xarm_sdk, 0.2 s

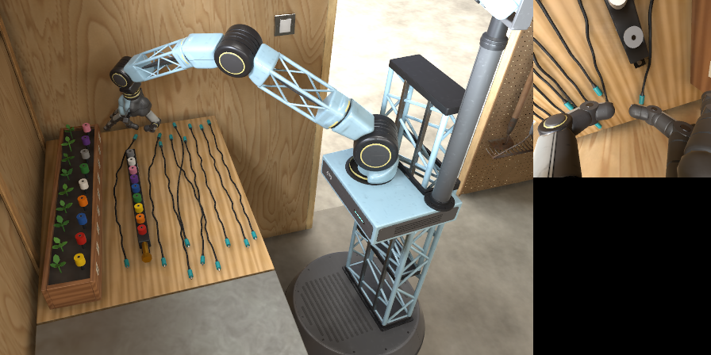R 704 -582 967, -8 -18 -98, 85 -53 3, 21, tips 0 -23 158, 30 125 157, 0 21 160, -30 125 157. Base. Camera 822 1015 2073, -28 -70 -66, -93 36 2
arm.set_servo_cartesian([703.8, -581.9, 967.0, 178.1, 11.2, 57.9])
arm.set_gripper_position(116)
arm.move_thumb(0.0, -23.4, 158.2)
arm.move_index(30.3, 124.7, 156.6)
arm.move_middle(0.0, 20.7, 160.1)
arm.move_ring(-30.3, 124.7, 157.0)
base.move(0.0, 0.0, 0.0)

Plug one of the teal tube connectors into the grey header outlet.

arm.set_servo_cartesian([714.0, -583.9, 957.8, 177.0, 11.3, 57.7])
arm.set_gripper_position(114)
arm.move_thumb(0.0, -23.3, 158.2)
arm.move_index(30.3, 124.7, 156.5)
arm.move_middle(0.0, 20.7, 160.3)
arm.move_ring(-30.3, 124.8, 157.2)
